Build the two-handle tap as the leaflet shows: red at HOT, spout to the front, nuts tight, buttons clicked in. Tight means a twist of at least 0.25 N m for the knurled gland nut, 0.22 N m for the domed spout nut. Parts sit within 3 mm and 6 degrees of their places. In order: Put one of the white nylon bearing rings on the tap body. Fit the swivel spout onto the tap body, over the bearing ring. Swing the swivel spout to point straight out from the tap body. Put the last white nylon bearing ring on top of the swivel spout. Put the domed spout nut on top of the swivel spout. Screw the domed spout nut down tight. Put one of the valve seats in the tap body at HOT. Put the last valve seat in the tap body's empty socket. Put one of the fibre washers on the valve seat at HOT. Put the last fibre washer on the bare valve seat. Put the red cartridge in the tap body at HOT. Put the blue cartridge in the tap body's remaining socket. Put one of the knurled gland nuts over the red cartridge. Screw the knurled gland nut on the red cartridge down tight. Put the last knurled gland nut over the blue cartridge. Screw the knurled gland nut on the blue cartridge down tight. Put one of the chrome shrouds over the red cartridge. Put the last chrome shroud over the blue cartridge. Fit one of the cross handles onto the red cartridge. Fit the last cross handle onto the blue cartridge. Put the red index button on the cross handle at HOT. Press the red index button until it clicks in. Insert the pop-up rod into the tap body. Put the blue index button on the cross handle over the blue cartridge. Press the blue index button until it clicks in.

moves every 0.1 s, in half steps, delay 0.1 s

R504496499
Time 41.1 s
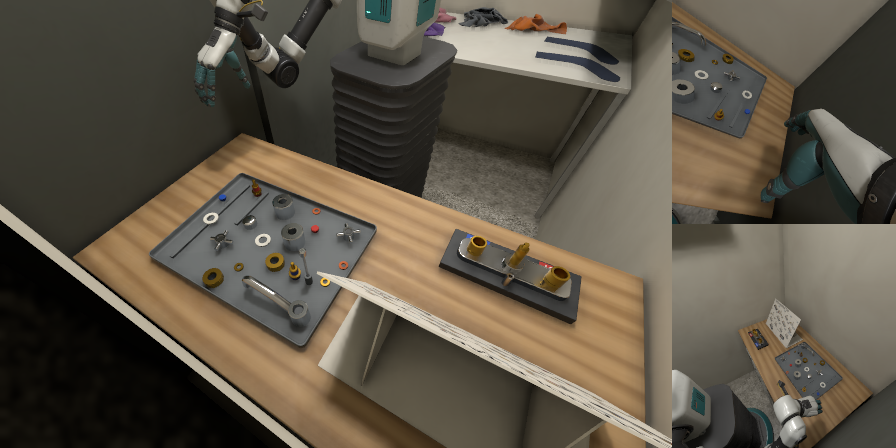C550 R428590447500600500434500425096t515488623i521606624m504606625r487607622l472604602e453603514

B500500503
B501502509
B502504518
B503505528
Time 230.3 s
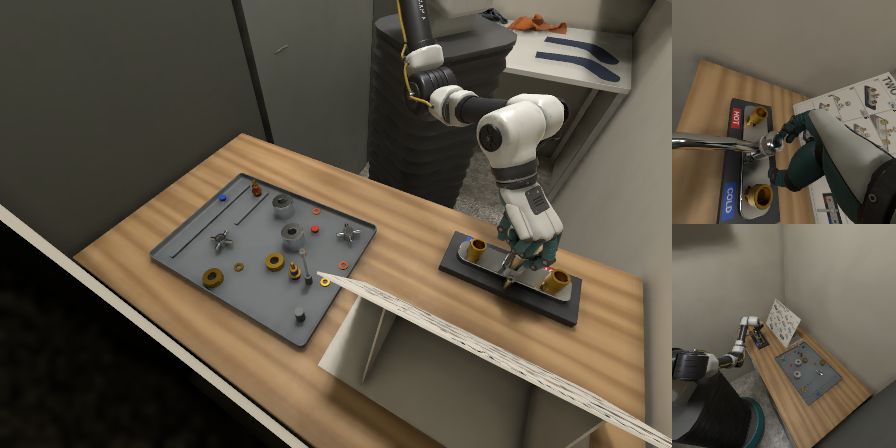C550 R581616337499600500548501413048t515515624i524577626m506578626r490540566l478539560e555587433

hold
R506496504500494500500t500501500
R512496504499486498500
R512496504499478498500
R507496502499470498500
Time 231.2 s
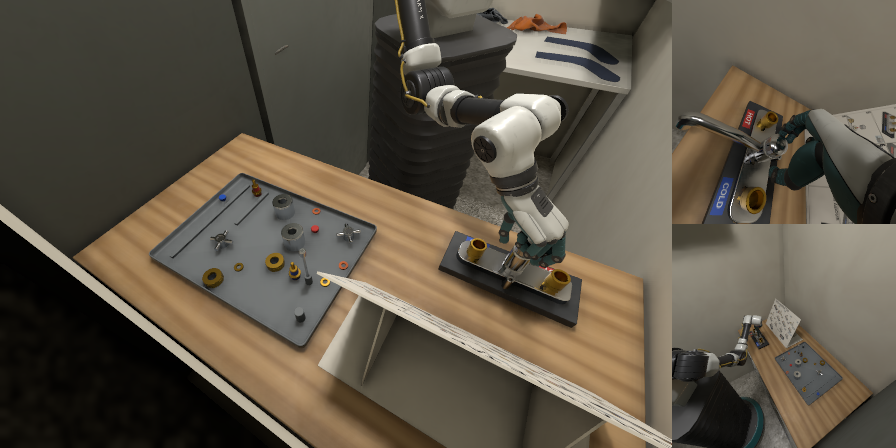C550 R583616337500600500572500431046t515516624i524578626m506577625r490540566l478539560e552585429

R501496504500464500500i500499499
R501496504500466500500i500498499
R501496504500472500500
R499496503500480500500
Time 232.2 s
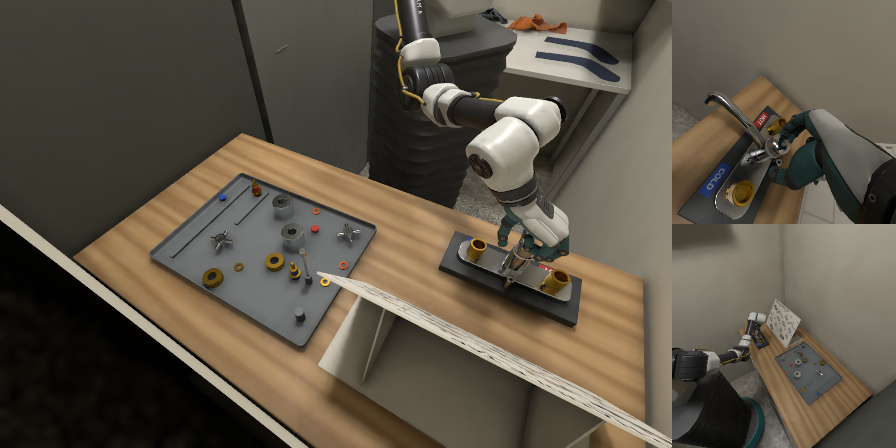C550 R583616337500600500590500457047t515516624i523579626m506577625r490540566l478539560e548580423

Ri500494499
R502498506i500494499
R508498506i500493499
R515498506
R517496507
R515496506
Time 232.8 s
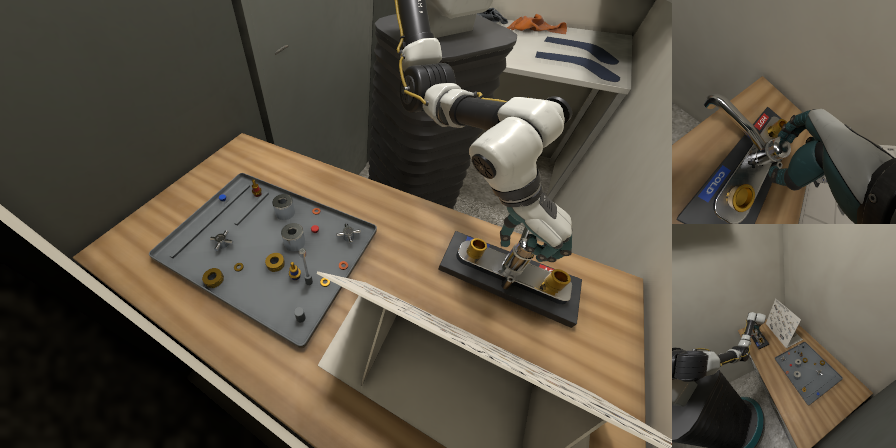C550 R585616338500600500590500457044t515516624i524575625m506577625r490540566l478539560e549580423

Ri501500500
Ri500504500
hold
Ri500504500
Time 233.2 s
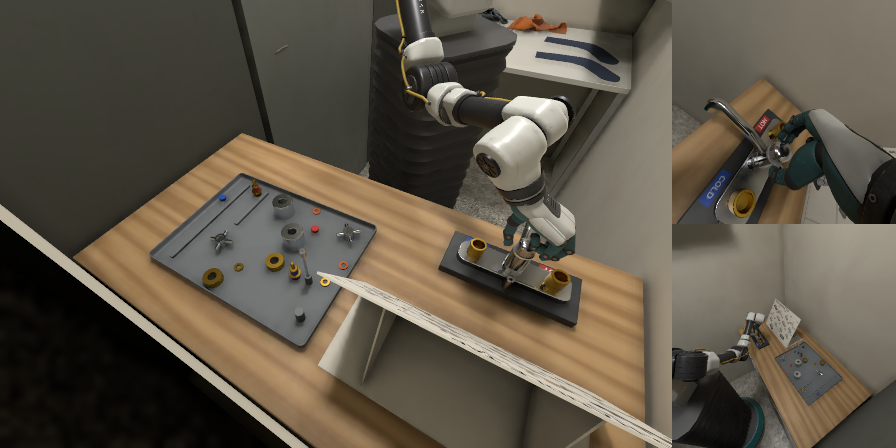C550 R586616338500600500590500457045t515516624i524576625m506577625r490540566l478539560e551580423

Rt500504500i500497500m500497500
Rt500505500m500496500
Rt500505500m500496500
Rt500504500i500497500m500496500
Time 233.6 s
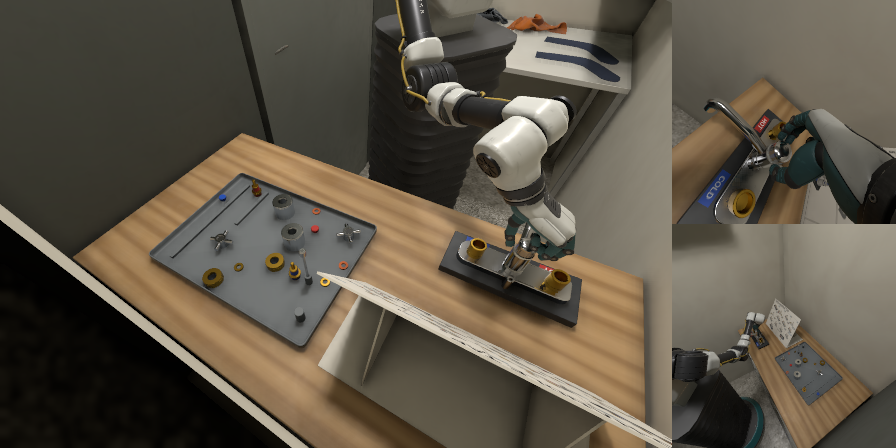C550 R586616338500600500590500457039t515520624i524573625m506574625r490540566l478539560e551580423

Rt500504500i500497500m500496500
Rm500496500
Rt500504500i500497500m500496500
Rt500504500i500497501m500496500
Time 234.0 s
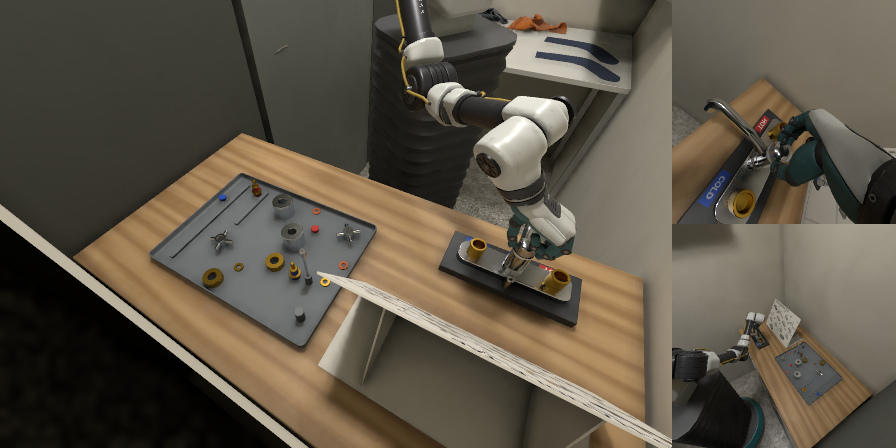C550 R586616338500600500590500457031t515524624i524570625m506570625r490540566l478539560e551580423

Rt500501500m501500500
Rt500499500i500496500
Rt500510498i499496499m500495499r500500499l501500499
Rt502523493i499491497m499488496r500500497l501500497
Rt502525492i499490497m499488496
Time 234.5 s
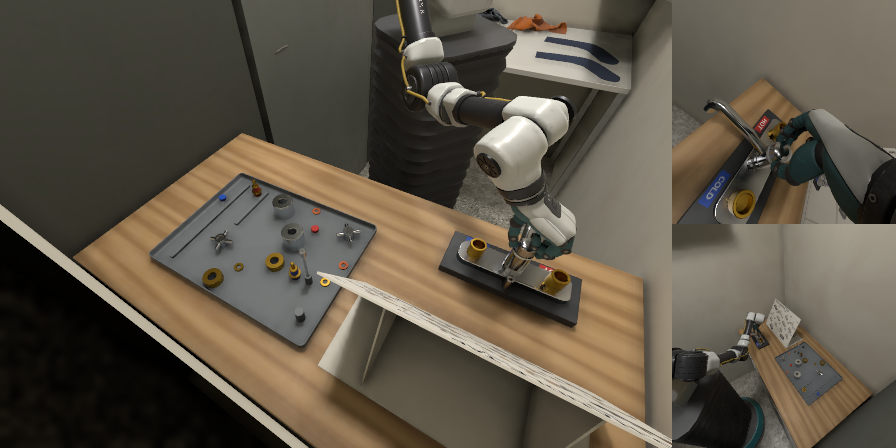C550 R586616338500600500590500457027t515526624i524567625m506568625r490540565l479539559e551580423

Rt502524492i499489497m500488496r500500497l501500497
Rr500500497l501500498
Rl500500498
Rt502524492i498489497m499487495r500500497l500500498
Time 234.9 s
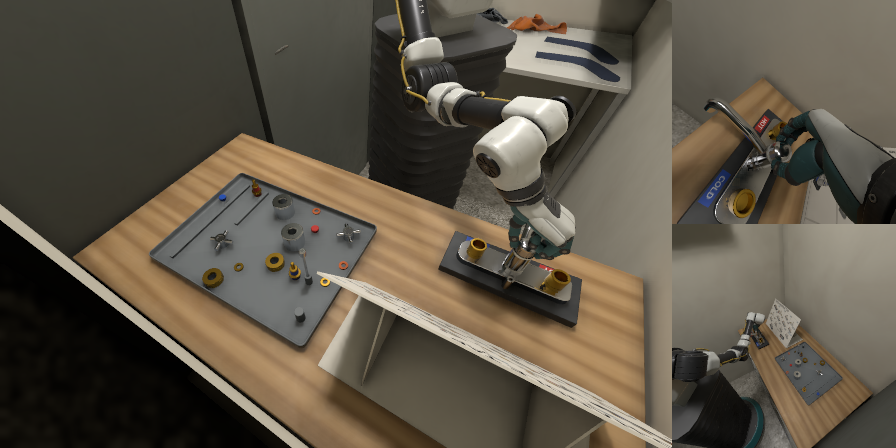C550 R586616338500600500590500456025t516527624i524567625m507568625r490540561l479539555e551580423

hold
Rt502525492i498488497r500501497l500501498
Rt502526491i498488496m500486495l500501498
R501496504500502500500t503527491i498487496r500501498l500501498
R501496504500510500500t503528490r500501498
R501496504500518500500m500486494l500501499
